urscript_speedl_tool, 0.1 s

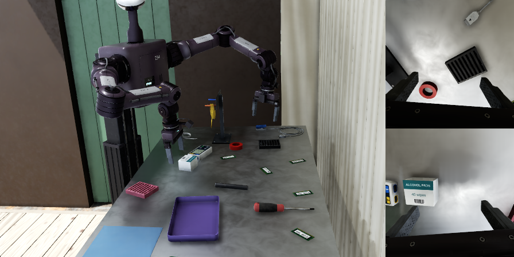R -116 639 1640, 7 99 10, -34 12 -93, 110. L 310 596 1955, -12 99 -1, 74 9 -67, 110. Base. Camera 1585, -2 31 95, 100 7 0

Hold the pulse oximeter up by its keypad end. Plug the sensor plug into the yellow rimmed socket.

speedl(in_tool([0.080, -0.229, 0.037, 0.06, 0.03, -1.40]), a=5) # right
rq_move(32) # right
speedl(in_tool([0.164, 0.019, 0.062, 0.07, -0.03, 0.99]), a=5) # left
rq_move(93) # left
set_base([0.000, 0.000, 0.00])
